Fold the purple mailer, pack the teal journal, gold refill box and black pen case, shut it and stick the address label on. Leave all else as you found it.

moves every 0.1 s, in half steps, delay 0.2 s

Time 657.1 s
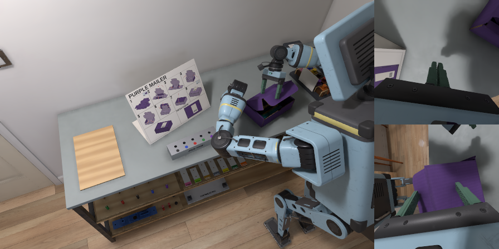C554 R593758480488583445449542575090e674721496 L541788481490599512574515434002e528742400

L563494556524538442500
L560488559535534443500
L556484558540530448500
L535490537527518466500
L513496515511506488500
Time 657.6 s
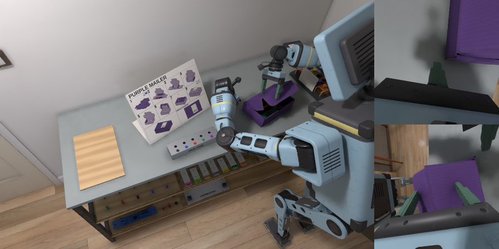C554 R593758480488583445449542575090e674721496 L557788495548585520546495411000e535746408

hold
hold
hold
hold
R487506498502498501500 L527512500500498500500
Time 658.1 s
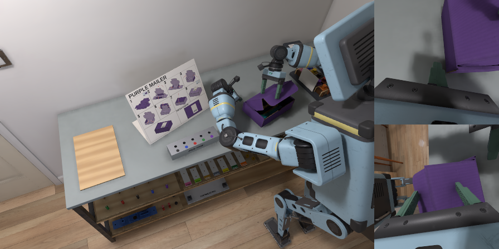C554 R593758480488583445449542575090e674721496 L562786500562574526538500408000e538749410

R477510494502496501500 L550522499500496500500
R482508495 L546518492
R493506498502500501495 L524506484
R499512498511500507500 L509500489
R503518495519500515493 L503500495
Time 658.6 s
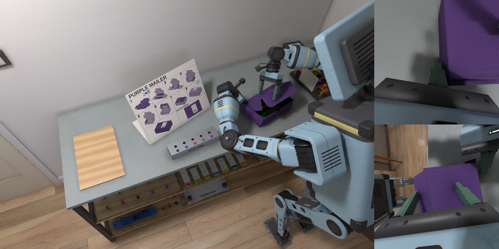C554 R589759480489584446447541574089e671720494 L570789499561574527540500408000e540752408

R503522497524502518500
R504522499527500519491e541504517
R500522500527500519500e536502514
R501522502526500517488e533504511
R499524504526500517500
